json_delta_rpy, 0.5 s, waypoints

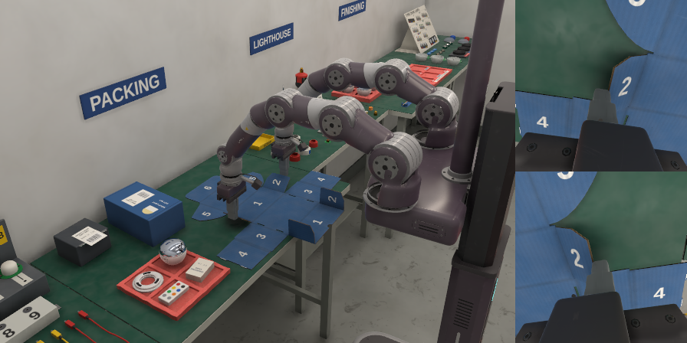R 571 -175 55, 1 -1 -100, 0 -100 1, 0. L 571 160 53, 1 2 -100, 0 -100 -2, 0. Base. Camera -229 1212 911, 49 -74 -47, -84 -54 -3

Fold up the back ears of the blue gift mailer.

{"right": {"position": {"x": -0.7, "y": -23.2, "z": -16.1}, "rotation": {"roll": 0.8, "pitch": 0.5, "yaw": 0.2}}, "left": {"position": {"x": 0.0, "y": 23.2, "z": -15.7}, "rotation": {"roll": -0.9, "pitch": 0.7, "yaw": 0.2}}}
